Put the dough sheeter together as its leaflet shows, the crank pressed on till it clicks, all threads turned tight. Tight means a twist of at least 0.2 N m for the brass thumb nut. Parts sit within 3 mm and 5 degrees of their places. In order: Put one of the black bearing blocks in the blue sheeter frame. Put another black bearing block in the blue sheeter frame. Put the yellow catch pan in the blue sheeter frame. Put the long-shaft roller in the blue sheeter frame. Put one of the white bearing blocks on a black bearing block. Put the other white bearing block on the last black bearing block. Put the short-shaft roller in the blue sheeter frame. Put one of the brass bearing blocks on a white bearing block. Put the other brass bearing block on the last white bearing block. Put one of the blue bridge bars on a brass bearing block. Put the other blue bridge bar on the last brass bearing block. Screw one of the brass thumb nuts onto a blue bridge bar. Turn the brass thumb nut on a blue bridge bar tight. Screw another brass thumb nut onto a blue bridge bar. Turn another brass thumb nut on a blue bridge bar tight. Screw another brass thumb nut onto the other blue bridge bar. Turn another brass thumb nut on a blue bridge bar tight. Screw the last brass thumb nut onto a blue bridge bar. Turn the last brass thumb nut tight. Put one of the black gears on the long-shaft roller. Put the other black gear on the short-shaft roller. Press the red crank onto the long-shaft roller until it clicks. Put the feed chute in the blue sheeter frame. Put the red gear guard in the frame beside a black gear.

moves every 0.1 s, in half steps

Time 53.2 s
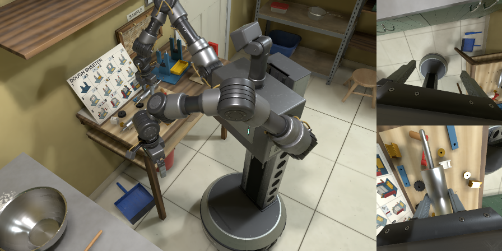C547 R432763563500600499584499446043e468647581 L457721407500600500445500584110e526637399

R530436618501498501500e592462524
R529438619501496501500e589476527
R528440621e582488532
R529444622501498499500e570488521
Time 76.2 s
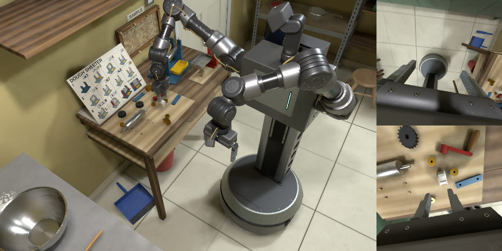C547 R449777561500600500556500583041e474663597 L518721419500600500425500566110e586637431

R487498527500496500500
R484498531500494500500
R487500527
R492500517500498500500
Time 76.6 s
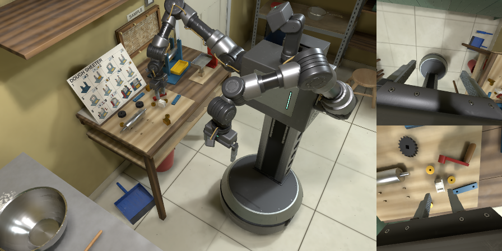C547 R446777567500600500553500585041e476662599 L518721420500600500425500566110e586637431

hold
hold
hold
hold
R500518500
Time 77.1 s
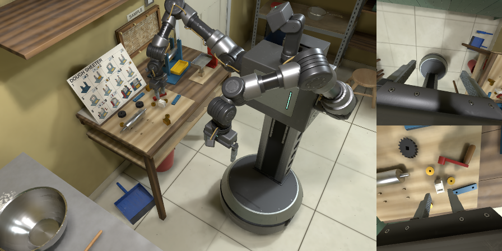C547 R445777567500600500553500585041e476662599 L518721419500600500425500566110e586637431

R502538499
R502550499
R500550500
R500548500
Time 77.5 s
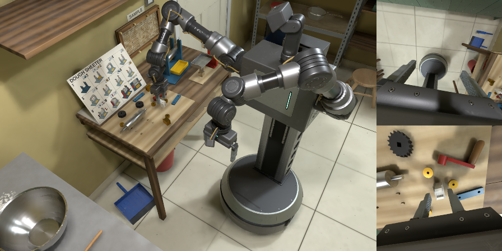C547 R446787567500600500553500585041e472670600 L518721419500600500425500566110e586637431

R502540499500498500500
R502524499
R500508500
hold
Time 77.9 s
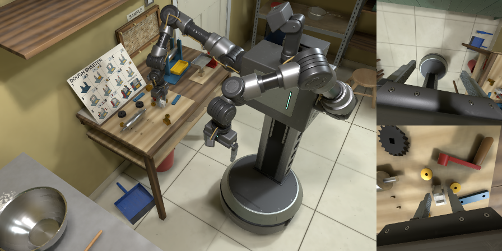C547 R446792567500600500552500585041e470675601 L518721419500600500425500566110e586637431

R502498499500500500460
hold
hold
hold
